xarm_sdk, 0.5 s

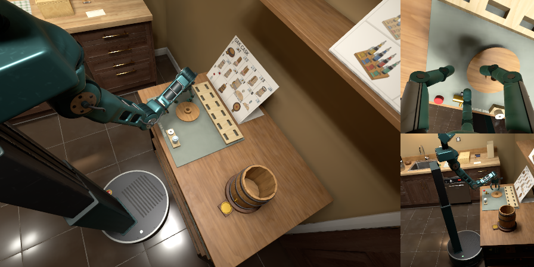R 551 83 70, 0 0 -100, -53 -85 0, 58, tips 0 -37 152, 32 18 152, -32 19 153. Base. Camera 34 -405 925, 43 26 -86, 68 -72 12
arm.set_servo_cartesian([551.0, 82.8, 69.9, 179.9, -0.1, -32.1])
arm.set_gripper_position(331)
arm.move_thumb(0.0, -37.4, 152.4)
arm.move_index(31.7, 18.3, 152.4)
arm.move_middle(-32.1, 18.5, 152.6)
base.move(0.0, 0.0, 0.0)

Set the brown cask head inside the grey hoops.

arm.set_servo_cartesian([538.2, 24.2, 69.5, 179.9, -0.1, -47.4])
arm.set_gripper_position(333)
arm.move_thumb(0.0, -36.9, 152.4)
arm.move_index(32.1, 18.5, 152.4)
arm.move_middle(-32.4, 18.7, 152.6)
base.move(0.1, 0.0, 0.0)
